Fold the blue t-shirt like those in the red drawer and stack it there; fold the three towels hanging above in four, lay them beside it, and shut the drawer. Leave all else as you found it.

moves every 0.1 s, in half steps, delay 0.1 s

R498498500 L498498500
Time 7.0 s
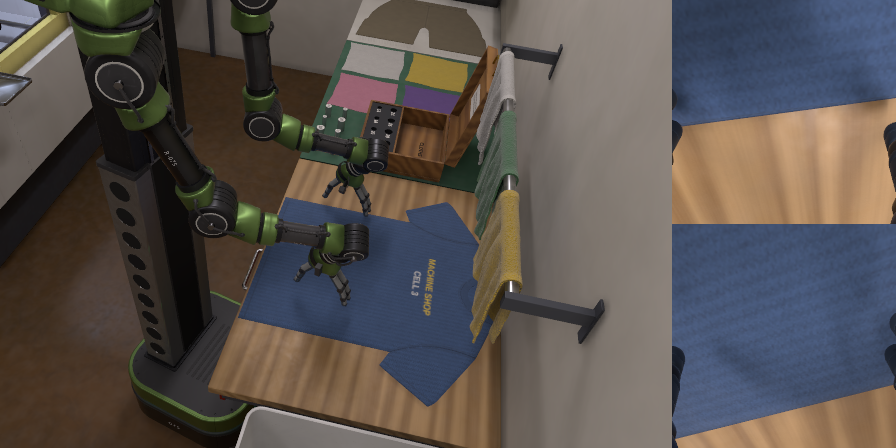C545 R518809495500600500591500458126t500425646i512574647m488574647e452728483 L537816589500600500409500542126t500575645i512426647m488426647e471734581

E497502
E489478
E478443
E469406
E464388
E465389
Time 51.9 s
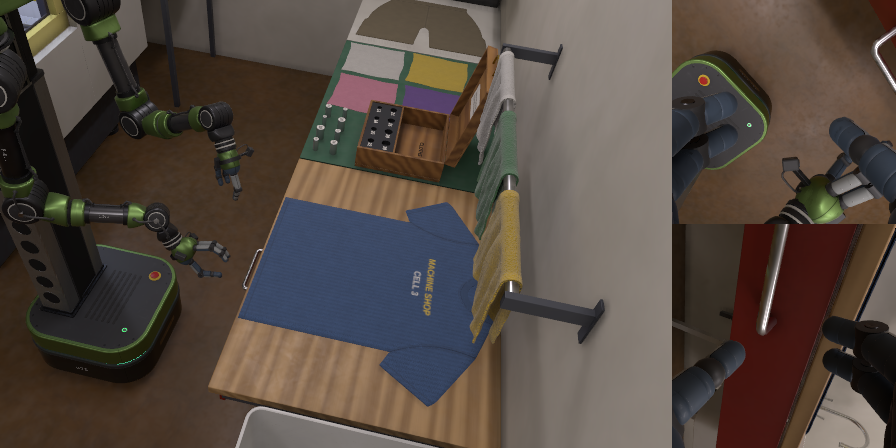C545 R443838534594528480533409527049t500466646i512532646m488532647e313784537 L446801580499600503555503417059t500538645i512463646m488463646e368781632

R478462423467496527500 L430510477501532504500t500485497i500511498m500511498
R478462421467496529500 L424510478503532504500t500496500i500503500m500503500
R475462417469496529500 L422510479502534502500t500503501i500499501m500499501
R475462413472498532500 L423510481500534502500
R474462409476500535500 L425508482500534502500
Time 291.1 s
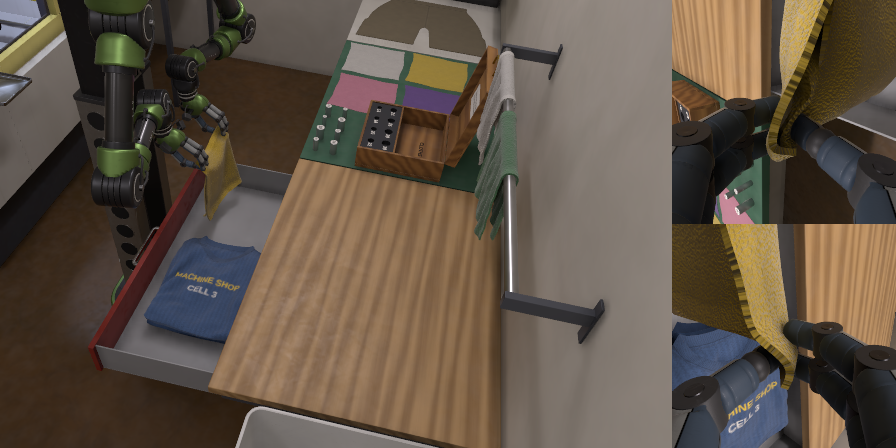C545 R424787588573567489566426489000t500495646i512508647m488505647e392737506 L433786632571568481435573519000t500510646i512492646m488492646e437739719

hold
R498500500
hold
hold
hold
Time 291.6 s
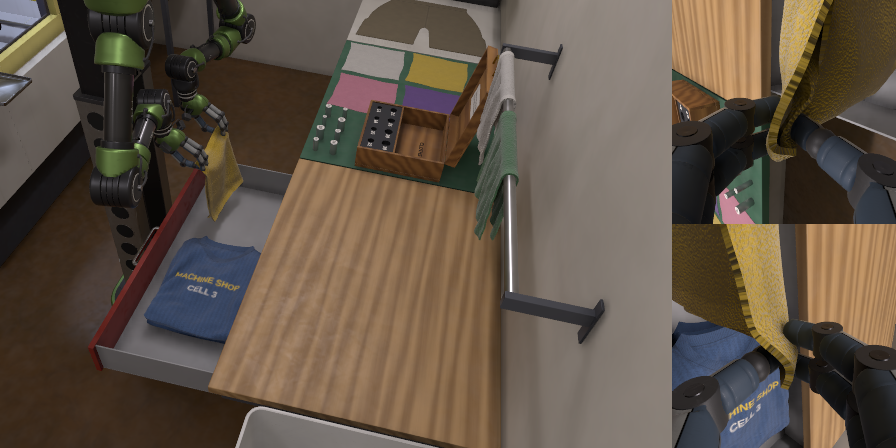C545 R423787588573568489567427489000t500495646i512508647m488505647e392737506 L433786632571568481435573519000t500510646i512492646m488492646e437739719

hold
hold
hold
hold
hold
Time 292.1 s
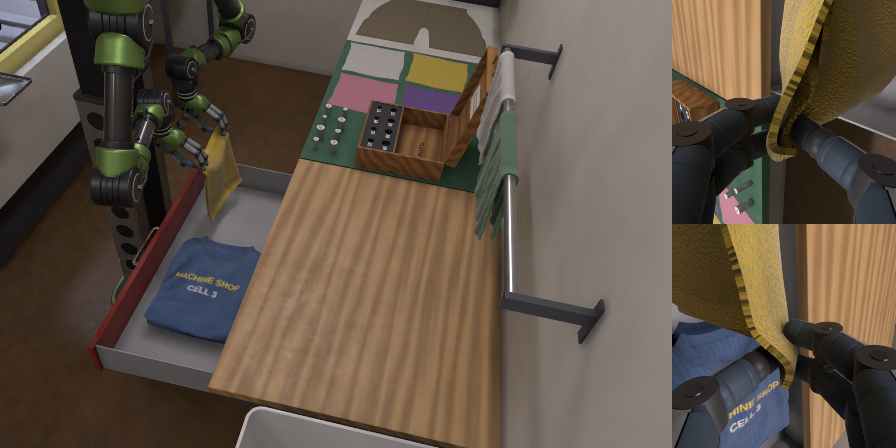C545 R423787588573568489567427489000t500495646i512508647m488505647e392737506 L433786632571568481435573519000t500510646i512492646m488492646e437739719

hold
hold
hold
hold
hold
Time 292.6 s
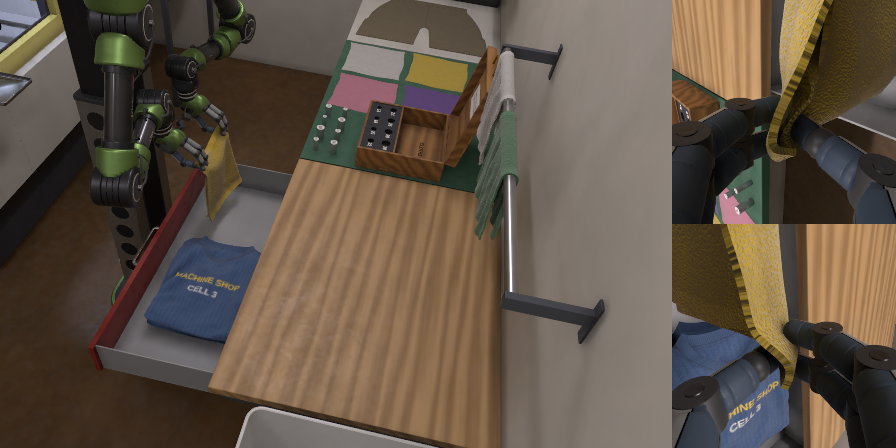C545 R423787588573568489567427489000t500495646i512508647m488505647e392737506 L433786632571568481435573519000t500510646i512492646m488492646e437739719

hold
R498506498 L500508498
R499514496 L499516496
R499524494498500502500 L499526494498500502500
R500532492 L500532492
